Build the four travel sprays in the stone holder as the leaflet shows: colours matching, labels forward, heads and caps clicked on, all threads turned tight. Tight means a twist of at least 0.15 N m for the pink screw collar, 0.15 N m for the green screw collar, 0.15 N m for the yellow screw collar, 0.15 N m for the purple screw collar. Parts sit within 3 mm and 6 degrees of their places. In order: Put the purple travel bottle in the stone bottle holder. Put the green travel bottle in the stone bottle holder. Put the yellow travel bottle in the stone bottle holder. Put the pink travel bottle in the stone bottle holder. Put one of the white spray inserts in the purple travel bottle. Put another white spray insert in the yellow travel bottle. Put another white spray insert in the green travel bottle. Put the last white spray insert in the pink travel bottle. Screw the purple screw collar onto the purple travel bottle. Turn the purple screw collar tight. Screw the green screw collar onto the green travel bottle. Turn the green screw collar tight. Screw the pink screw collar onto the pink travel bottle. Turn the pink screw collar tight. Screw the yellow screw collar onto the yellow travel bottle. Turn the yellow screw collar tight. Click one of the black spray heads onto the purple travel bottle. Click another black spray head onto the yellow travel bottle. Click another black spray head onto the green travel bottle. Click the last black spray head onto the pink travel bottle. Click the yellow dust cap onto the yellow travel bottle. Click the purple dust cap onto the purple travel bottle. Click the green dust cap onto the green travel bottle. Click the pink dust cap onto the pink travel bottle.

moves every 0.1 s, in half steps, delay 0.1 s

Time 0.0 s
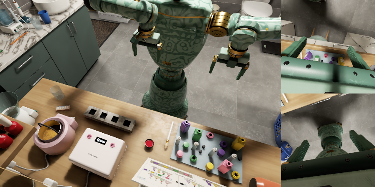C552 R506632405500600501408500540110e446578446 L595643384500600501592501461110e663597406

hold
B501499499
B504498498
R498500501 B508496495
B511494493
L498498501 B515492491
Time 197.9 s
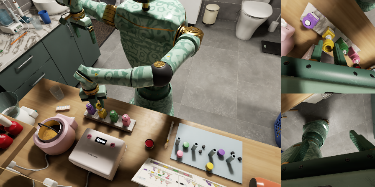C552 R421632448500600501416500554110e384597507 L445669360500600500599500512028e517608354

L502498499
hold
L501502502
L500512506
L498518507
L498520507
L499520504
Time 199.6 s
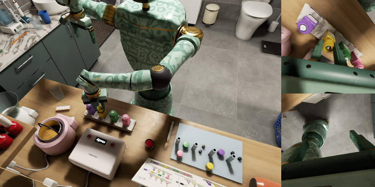C552 R421632448500600501416500554110e384597507 L445677361500600500599500512028e516612354

L503502501
L503504501500502500500
L500504500500522500500
L500502500500546500500
L500502500500578500500
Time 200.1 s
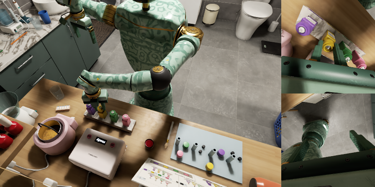C552 R421632448500600501416500554110e384597507 L445677362500600500600500495028e516614354

L500502500500604500500
L500502500499616498500
L501502502499620498500
L501502502500620500500
L500502500500620500500e501540504
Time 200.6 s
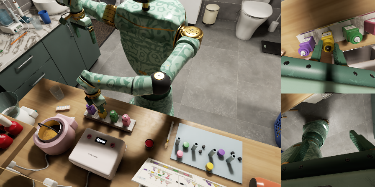C552 R421632448500600501416500554110e384597507 L445677362500600500546500411028e517622354

L500502500499620498500
L501502502499618498500
L503502501500618500500
L503502501500618500500
L502502499500618500500
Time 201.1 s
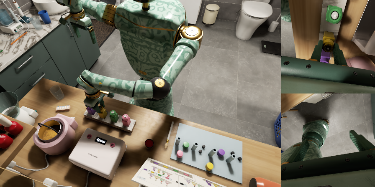C552 R421632448500600501416500554110e384597507 L445677362500600500450500413028e516629355

L500502500499620498500
L503502501499620498500e494536513
L503504501500618500500
L503504501500618500500
L503504501499618498500
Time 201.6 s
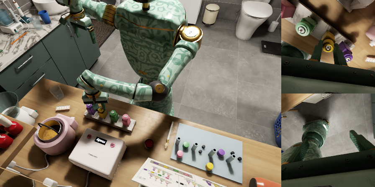C552 R421632448500600501416500554110e384597507 L445677362500600500402499517028e515638358

L503504501499618498500
L502504499499618498500
L502504499501618497500
L502504499501618497500e499506503
L503504501499618498500e503498497
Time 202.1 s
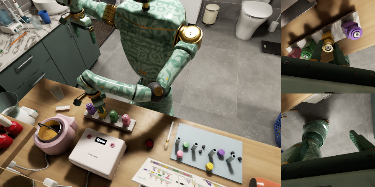C552 R421632448500600501416500554110e384597507 L445677362500600500471500596028e514643360

L503504501500614500500e502500499
L502504499501592497500
L502504499501564497500
L503504501499532498500
L503504501500510500500
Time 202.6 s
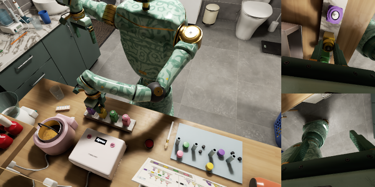C552 R421632448500600501416500554110e384597507 L445677362500600500542500591028e514644361

hold
hold
L503504501499500498511
hold
hold
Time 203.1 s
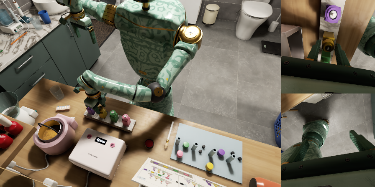C552 R421632448500600501416500554110e384597507 L445678362500600500543500590039e514644361

L500498500
L500498500500496500500
L500496500500480500500
L501496502500456500500
L501496502500424500500
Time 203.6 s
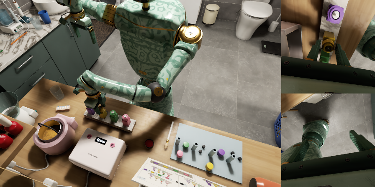C552 R421632448500600501416500554110e384597507 L445678362500600500533500594039e514643361

L500498500500396500500
L500498500499384503500e506478487
L501500502499382503500
L501500502500382500500
L502498499500382500500
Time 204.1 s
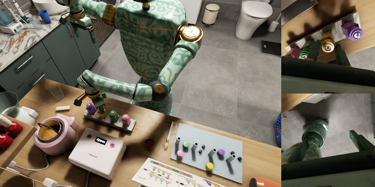C552 R421632448500600501416500554110e384597507 L445678362500600500431500572039e516636357

L500498500501382502500
L500498500501382502500
L500498500500382500500
L502498499500384500500
L502498499500382500500
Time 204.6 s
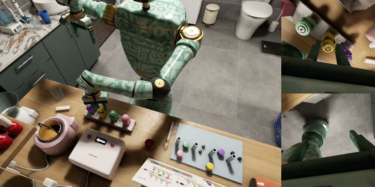C552 R421632448500600501416500554110e384597507 L445678362500600500404500471039e517627354

L501498502501382502500
L501498502501382502500
L501498502500382500500
L500498500500382500500
L500498500500384500500
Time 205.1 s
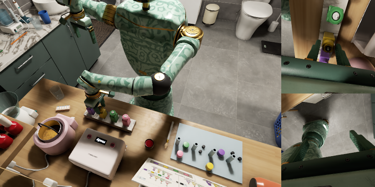C552 R421632448500600501416500554110e384597507 L445678362500600500484500401039e517619354

L501498502501384502500
L501498502501382502500
L500498500500382500500
L500498500500382500500
L501498502501382502500
